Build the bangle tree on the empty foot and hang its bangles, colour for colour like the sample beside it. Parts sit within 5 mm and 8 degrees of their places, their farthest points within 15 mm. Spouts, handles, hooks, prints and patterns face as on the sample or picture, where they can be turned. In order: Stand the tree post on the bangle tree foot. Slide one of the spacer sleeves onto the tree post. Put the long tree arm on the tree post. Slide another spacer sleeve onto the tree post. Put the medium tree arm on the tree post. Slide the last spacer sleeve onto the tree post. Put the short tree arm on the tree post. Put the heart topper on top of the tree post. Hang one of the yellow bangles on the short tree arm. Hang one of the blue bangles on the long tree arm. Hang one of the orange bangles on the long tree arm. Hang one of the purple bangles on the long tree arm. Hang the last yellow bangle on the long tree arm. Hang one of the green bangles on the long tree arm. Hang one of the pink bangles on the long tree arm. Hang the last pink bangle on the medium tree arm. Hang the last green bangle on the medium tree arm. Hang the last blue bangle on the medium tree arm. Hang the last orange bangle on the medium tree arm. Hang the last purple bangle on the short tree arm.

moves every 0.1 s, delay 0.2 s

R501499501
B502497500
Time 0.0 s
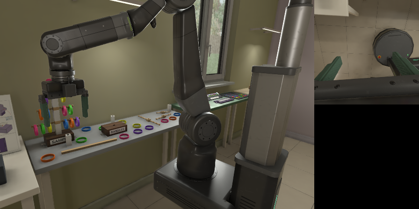C516 R428557392500600500566500575110e512459401

B506490500
B512479500
B517469500
B522460500
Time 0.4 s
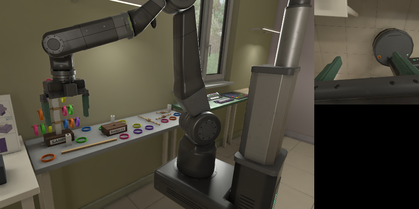C516 R429557394500600501566499575110e512459403

R500500501 B527452500
B530447500
B532444500
B533442500
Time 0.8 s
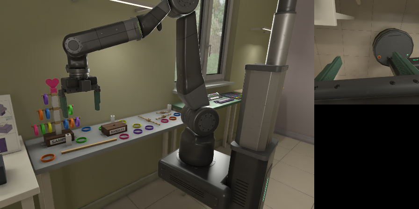C516 R433557415500600500566500575110e516459421

B533442501
B531445501
B528450500
B525456500
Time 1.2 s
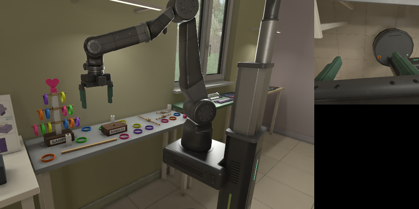C516 R439557443500600500566500575110e522459448

B521464500
B515473500
B509482500
hold
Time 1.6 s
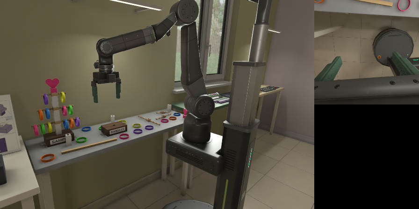C516 R443557463500600500566500575110e526459470

hold
hold
hold
hold
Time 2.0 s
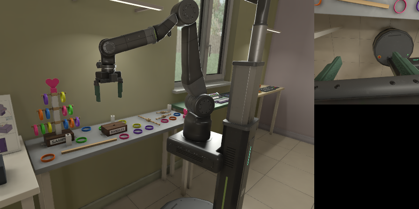C516 R444557465500600500566500575110e528459475

R500504503500497498460
R497510505500494496460
R494519509499490493460
R493525512499486491500
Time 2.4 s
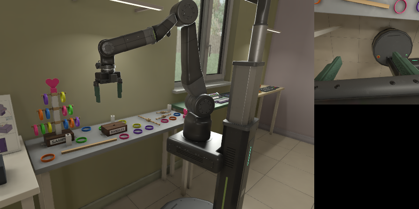C516 R444558466502600500564498577110e527459474

R491529514500484490460
R491530514500484489460
R491530514499484489500
R491529515499484489500
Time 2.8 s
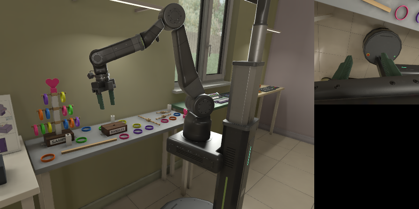C516 R440569471516599502546491588051e514464473

R491529515499484490500
R491529514500483490500
R492529515500483489500
R491529514499484489500
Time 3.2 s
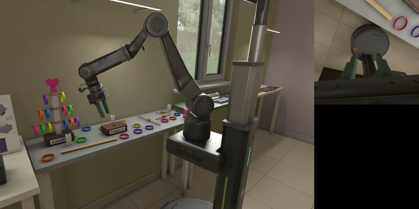C516 R436582477531595506522487597040e497473472

R491529515499484490500
R491529515499483490500
R491529515500483489500
R490529515500484489500
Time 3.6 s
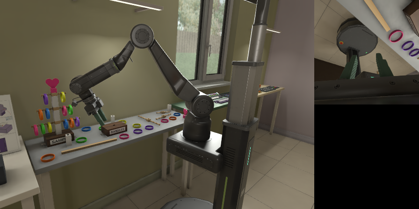C516 R431595483543589514495486599040e482485471

R490528515499484490500
R491528516499484490500
R491528516500483489500
R490528515500484489500
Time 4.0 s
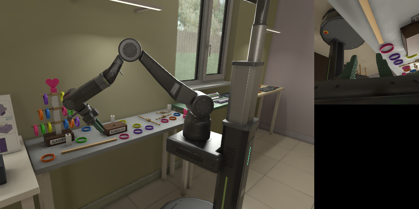C516 R426607489552581525470490595040e469499470

R491525513499486491500
R493520511499488493500
R495514508500491495500
R497509505500494497500
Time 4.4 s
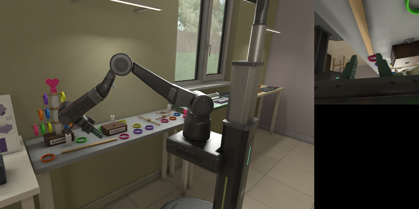C516 R422619495558573536449498586040e459515469

R499504503
R501500501500499500500
R501499500
hold
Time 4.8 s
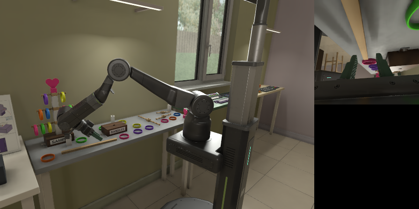C516 R420623497558571541442500582040e457521468

hold
hold
R502498500
hold
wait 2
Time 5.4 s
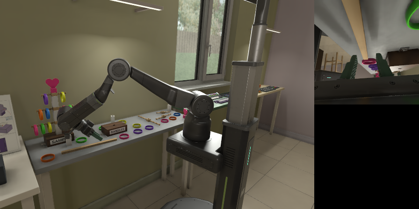C516 R421622497558571541442500582040e457521468

R506505501
R511512502
R514518503
R513519504
R510516504
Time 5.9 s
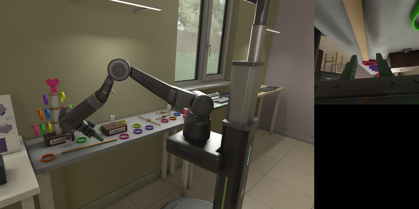C516 R423625498558571541442500582040e457521468

R506510502500500500500
R505509502
hold
hold
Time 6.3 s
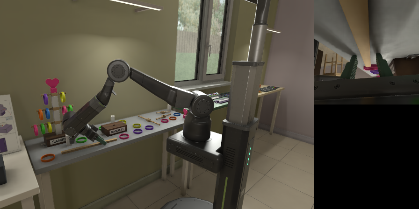C516 R425630499558571541442500582040e456522469

R506513503
R507516504
R508518504
R509520505
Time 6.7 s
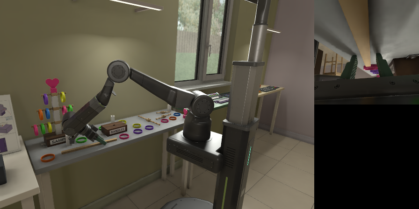C516 R425630499558570541442500582040e456523469

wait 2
R510524506
R511527506
R499501501500500500500
hold
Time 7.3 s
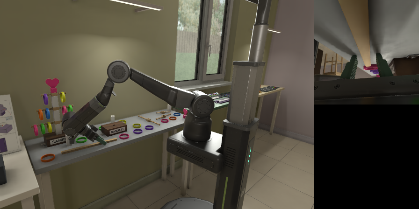C516 R425630499558570541442500582040e455523469

R500501502
hold
hold
R503501501500500500460
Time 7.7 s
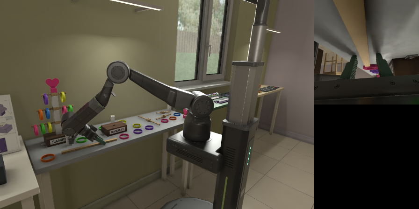C516 R425630499558570541442500582040e456524469

hold
hold
hold
hold
hold
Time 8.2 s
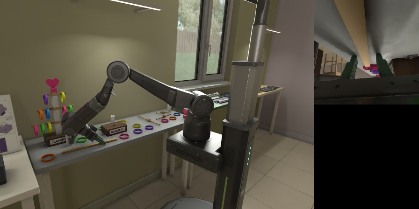C516 R425630499558570541442500582036e456523469

R502500501
R502494501
R502486501500500501500
R502478503501503506500
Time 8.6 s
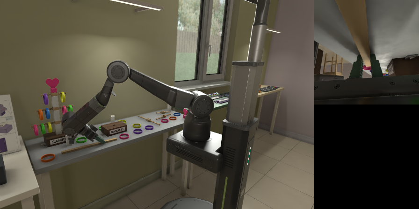C516 R425630499558570541442500582015e456523469

R503475506502507511500
R505478509502509514500
R505484510503510515500
R504488510503510516500
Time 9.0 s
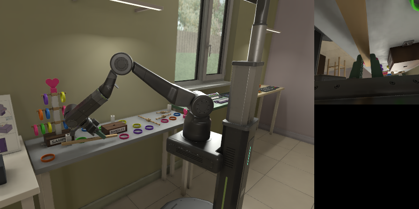C516 R426621501553575539448493585015e459514471

R504489510503510516500
R505489510503509516500
R505489511503509516500
R504489511503510516500
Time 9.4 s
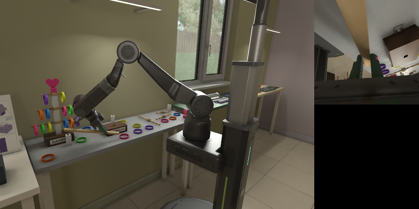C516 R427616505540585535464479591015e467502475

R504489511502510516500
R504489511503510516500
R505488511503510516500
R505488511503509516500
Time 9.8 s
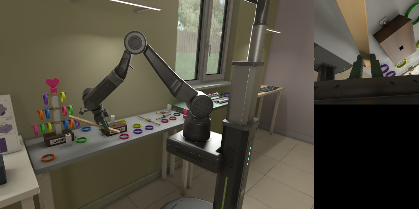C516 R429612510524591534484470594015e474491478

R505488512503509516500
R504488512502510516500
R504488512502510516500
R505488512503510516500
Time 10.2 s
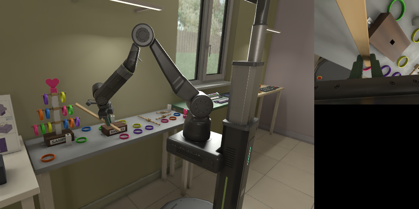C516 R430607515507593535505464593015e483483481

R505488512503510516500
R504487512502509516500
R504487513502510516500
R504487514502510516500
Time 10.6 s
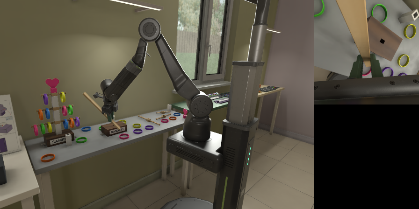C516 R431602520491592538527465590015e490477484

R503487515502510516500
R502488516502510517500
R501489517501510517500
R501492517500511516500
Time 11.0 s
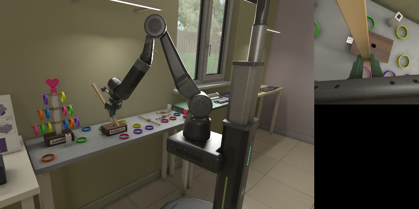C516 R432597526476587543548472583015e497472487

R500493518500511516500
R500494518501510516500
R500496518500510516500
R500499516500509515500
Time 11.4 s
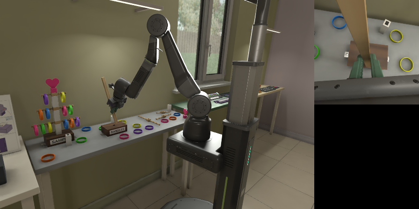C516 R432594533464580548565485574015e500471494

R500502513500507512500
R500506509500504508500
R500509504499502504500
R501507501500501502500
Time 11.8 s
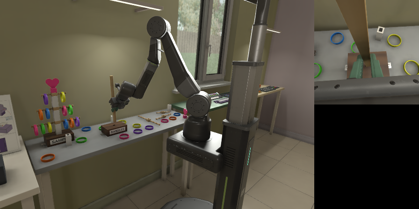C516 R432594540455572553575498566015e501472502

R501502500
hold
hold
R500503499
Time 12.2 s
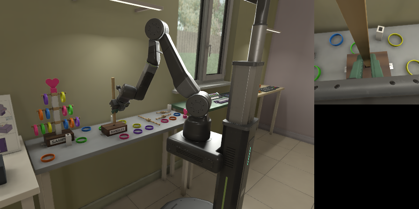C516 R432597540454571554576500565015e498474505

R499507499
R499509499
R500508500
R502507500
R502505500
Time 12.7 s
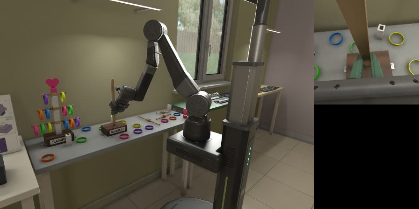C516 R431600540454571554576500565015e496476506

R501505500
hold
hold
R500511501498500499500
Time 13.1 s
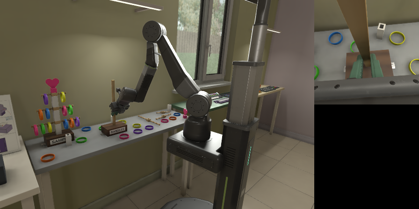C516 R431601540453570554576500565015e495476506

R500517502498500498500
R499522502
R499527502
R499531502
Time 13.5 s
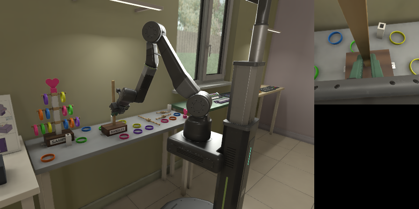C516 R431602540453570554576501565015e494477507

R500532502
R500530501
R500528501497500497500
hold
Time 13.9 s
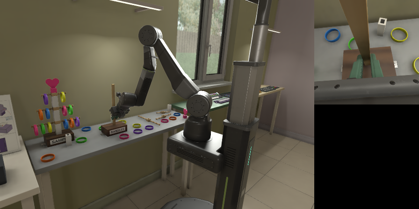C516 R431608540453569555576500565015e489481509

R500516501
R501508500497500498500
R501500500498500498500
R501498500
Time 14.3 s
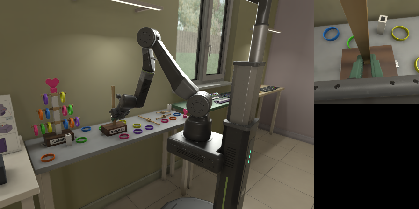C516 R431610540453569555576500565015e487484510

hold
hold
R502498500500500500525
hold
hold
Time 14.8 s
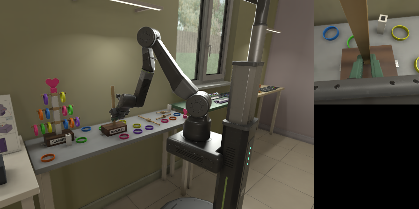C516 R431610540454570554576500565015e488483510

hold
hold
hold
R501500498
R504495495
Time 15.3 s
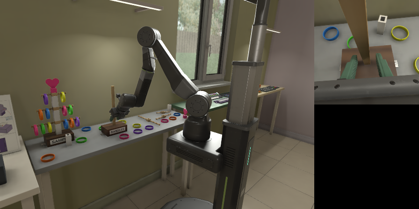C516 R431610540454570554576500565040e489482510

R506489489
R501487477
R490490466500501500500
R478496461500502500500
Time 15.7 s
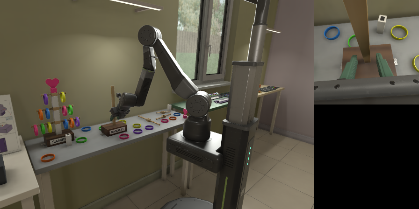C516 R433608538454570554576500565040e490481508

R468500461500502500500
R463502463500502500500
R461501465500502500500
R461502467500502500500
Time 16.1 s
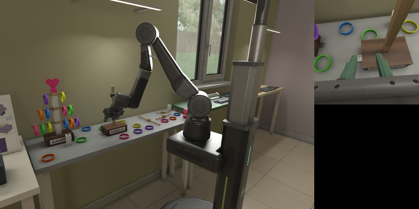C516 R424606523455570555578500563040e486481493

R460501468500503501500
R460502468
R460502468500502500500
R461503469500502500500
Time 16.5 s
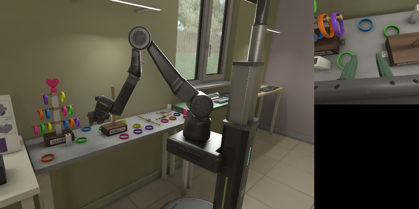C516 R407607508457570557580500560040e478487478

R462504470500502500500
R466505474500502500500
R472506479
R481505486
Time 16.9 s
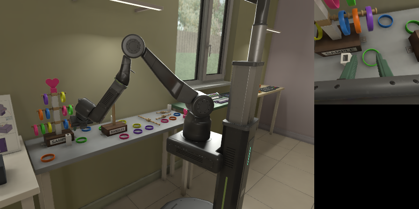C516 R390608495459571558582500558040e471497467

R489502492
R495500496
R499499499500501500500
hold
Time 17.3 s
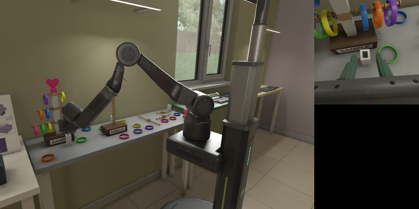C516 R381611488460571558582500557040e467504462

hold
R500505502
R499511504500499501500
R497518507
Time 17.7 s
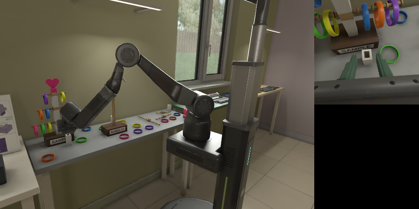C516 R380611487461571559583499556040e467505462

R496521509
R496520508
R497516506
R499511504
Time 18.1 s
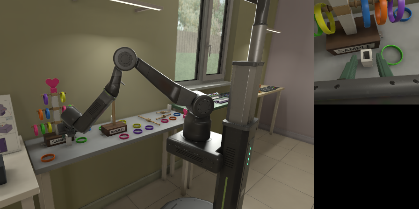C516 R378618490460570559582500557040e463510463

R499507503
hold
hold
hold
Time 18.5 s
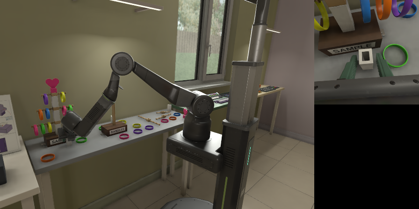C516 R377624492460570559582500557040e461514464

R502499500500500500460
hold
R501499500
hold
hold
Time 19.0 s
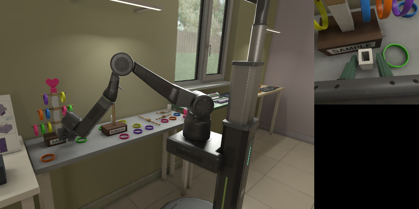C516 R377624492460570558582500557038e460514464

hold
R501498500
R502491500
R503481502500501501500
R509469508500506501500
